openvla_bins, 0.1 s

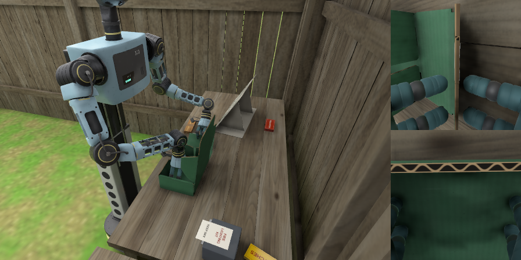R -76 222 1095, 1 83 56, 32 -53 78, 112, tips 19 -66 130, 19 66 131, -19 66 131, -19 -66 131. L 34 66 1294, -20 98 -7, 26 12 96, 13, tips 19 14 109, 19 -15 109, -19 -15 109, -19 15 109. Base. Camera 808, -1 -83 -56

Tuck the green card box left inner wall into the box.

128 128 128 128 128 128 230 128 128 128 128 128 128 128 128 128 128 128 128 128 128 128 128 128 128 11 128 127 128 128 129 128 128 129 128 128 127 128 128 128 128
